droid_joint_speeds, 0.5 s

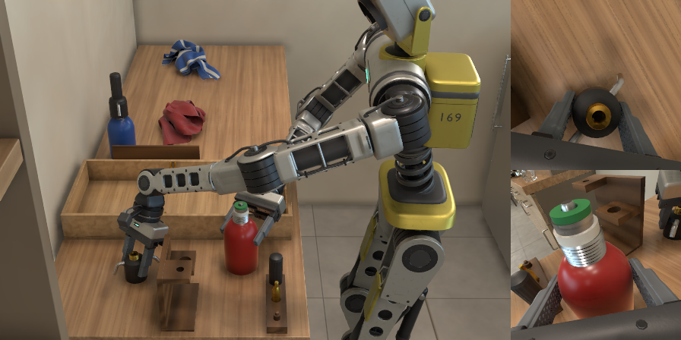R joints 35 14 -79 96 9 -24 -149, 384 175 94, 40 84 -36, 90 -43 0, 79. L joints 73 14 -100 39 -114 65 88, 625 239 33, 23 30 -93, 79 -61 0, 51. Torso joints 472. Base. Camera 241 1470 1070, 7 -85 -52, -100 -9 0

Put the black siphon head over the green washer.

[0.00, 0.00, 0.00, 0.00, 0.00, 0.00, 0.00, 0.36, 0.11, 0.11, 0.01, 0.23, 0.00, 0.12, 0.07, 0.60, 0.000, 0.000, 0.000, 0.000]
